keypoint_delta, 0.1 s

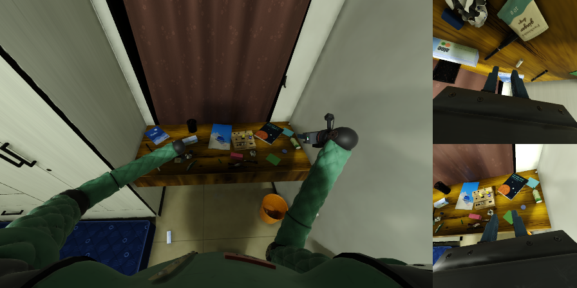R 430 552 530, -11 68 73, 99 0 15, 29. L -292 845 691, -34 74 58, -86 0 -50, 27. Base. Camera 911, 0 76 65, 100 0 0

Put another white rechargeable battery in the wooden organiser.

R500500500 L466509496496501495495501498 B500500500
